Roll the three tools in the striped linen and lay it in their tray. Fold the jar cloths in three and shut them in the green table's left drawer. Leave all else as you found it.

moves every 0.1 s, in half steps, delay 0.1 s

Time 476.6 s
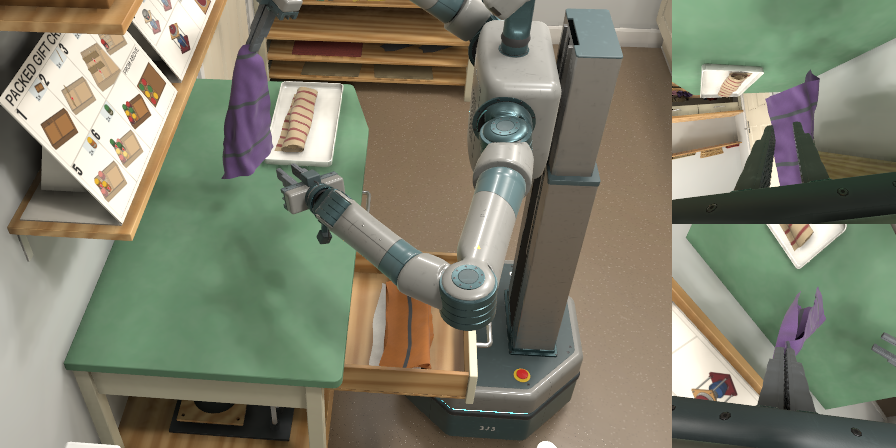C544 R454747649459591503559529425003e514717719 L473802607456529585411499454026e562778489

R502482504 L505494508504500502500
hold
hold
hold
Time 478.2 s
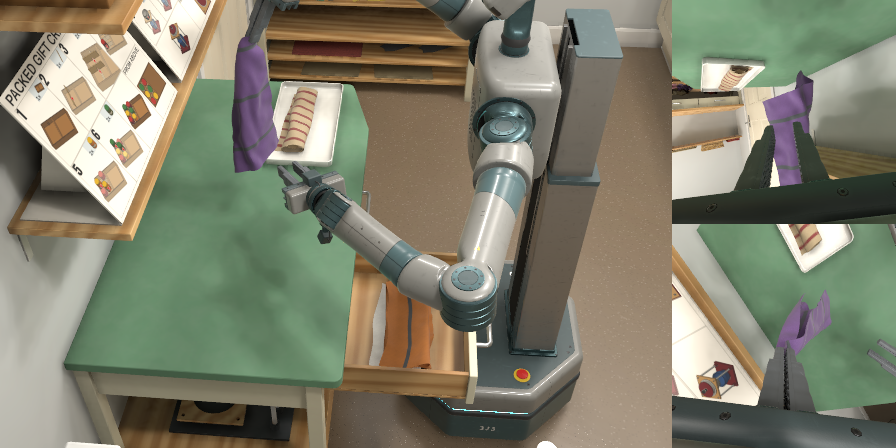C544 R454743650460592503565531430003e516714718 L473802607456526586411500454026e562779489

hold
hold
hold
hold
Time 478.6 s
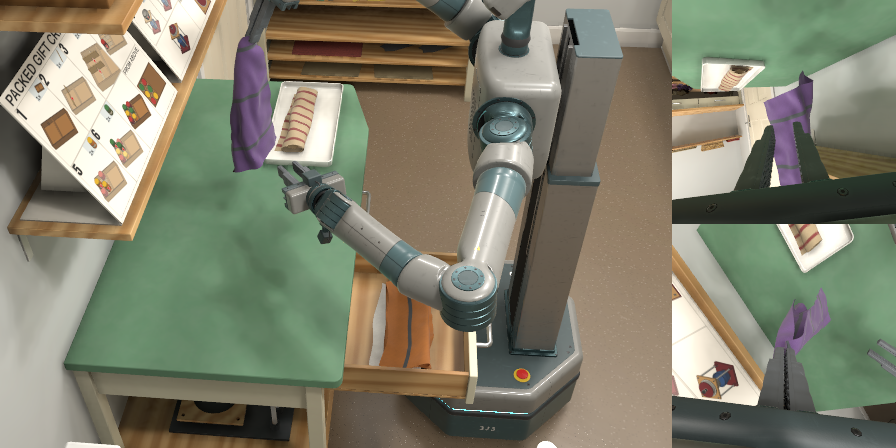C544 R454743650460592503565531430003e516714718 L473802608456526586411500454026e562779489

hold
hold
hold
hold
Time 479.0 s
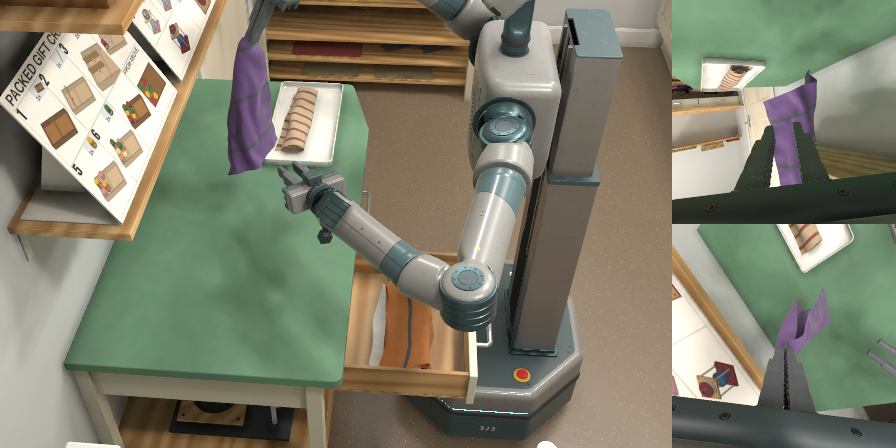C544 R454743650460592503565531430003e516714718 L473802608456526586411500454026e562779489

hold
hold
hold
hold
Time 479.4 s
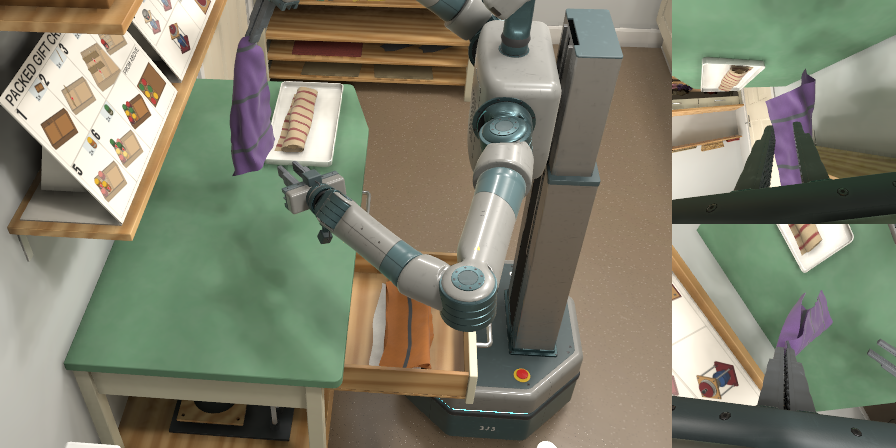C544 R454743650460592503565531430003e516714718 L473802608456526586411500454026e562779489

hold
hold
hold
hold
